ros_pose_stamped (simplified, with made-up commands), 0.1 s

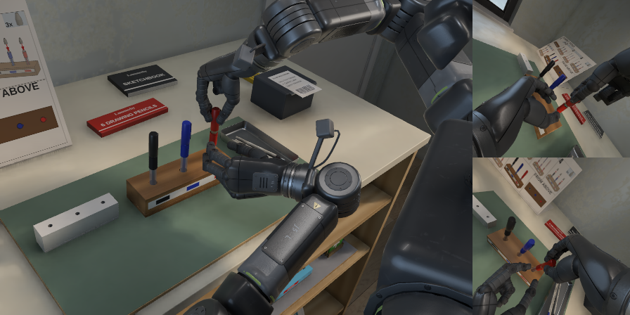R 479 -167 948, 0 1 -100, 100 -2 0, 5, tips 16 35 124, 24 55 125, 6 57 125, -11 43 56, -22 42 51. L 446 -148 900, 85 -49 -21, -50 -87 0, 26, tips 15 -27 125, 24 -67 126, 6 -67 126, -10 -40 66, -21 -39 60. Base. Camera 135 432 1376, 35 -72 -60, -85 -51 12
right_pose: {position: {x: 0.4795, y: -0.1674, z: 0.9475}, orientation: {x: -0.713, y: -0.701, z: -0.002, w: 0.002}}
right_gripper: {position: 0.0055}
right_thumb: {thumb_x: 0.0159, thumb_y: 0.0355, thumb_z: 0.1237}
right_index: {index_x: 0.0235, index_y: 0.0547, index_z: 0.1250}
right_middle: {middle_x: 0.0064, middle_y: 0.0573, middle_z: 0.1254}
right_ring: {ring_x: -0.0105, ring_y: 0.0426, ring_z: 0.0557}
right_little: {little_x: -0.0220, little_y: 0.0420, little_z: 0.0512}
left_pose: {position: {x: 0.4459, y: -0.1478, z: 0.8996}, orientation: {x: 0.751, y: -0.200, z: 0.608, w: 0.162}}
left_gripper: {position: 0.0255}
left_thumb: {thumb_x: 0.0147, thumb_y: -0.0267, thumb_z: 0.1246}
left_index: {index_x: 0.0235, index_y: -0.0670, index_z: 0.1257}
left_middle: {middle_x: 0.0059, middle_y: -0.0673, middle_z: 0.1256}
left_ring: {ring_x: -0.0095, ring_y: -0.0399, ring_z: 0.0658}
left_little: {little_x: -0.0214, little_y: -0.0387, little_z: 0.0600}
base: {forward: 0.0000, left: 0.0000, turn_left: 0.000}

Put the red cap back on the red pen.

right_pose: {position: {x: 0.4791, y: -0.1676, z: 0.9364}, orientation: {x: -0.712, y: -0.702, z: -0.001, w: 0.002}}
right_gripper: {position: 0.0000}
right_thumb: {thumb_x: 0.0160, thumb_y: 0.0479, thumb_z: 0.1195}
right_index: {index_x: 0.0225, index_y: 0.0486, index_z: 0.1229}
right_middle: {middle_x: 0.0058, middle_y: 0.0484, middle_z: 0.1215}
right_ring: {ring_x: -0.0108, ring_y: 0.0428, ring_z: 0.0553}
right_little: {little_x: -0.0216, little_y: 0.0419, little_z: 0.0512}
left_pose: {position: {x: 0.4458, y: -0.1470, z: 0.8997}, orientation: {x: 0.751, y: -0.200, z: 0.608, w: 0.162}}
left_gripper: {position: 0.0254}
left_thumb: {thumb_x: 0.0149, thumb_y: -0.0269, thumb_z: 0.1245}
left_index: {index_x: 0.0235, index_y: -0.0666, index_z: 0.1257}
left_middle: {middle_x: 0.0059, middle_y: -0.0670, middle_z: 0.1256}
left_ring: {ring_x: -0.0096, ring_y: -0.0398, ring_z: 0.0657}
left_little: {little_x: -0.0212, little_y: -0.0386, little_z: 0.0600}
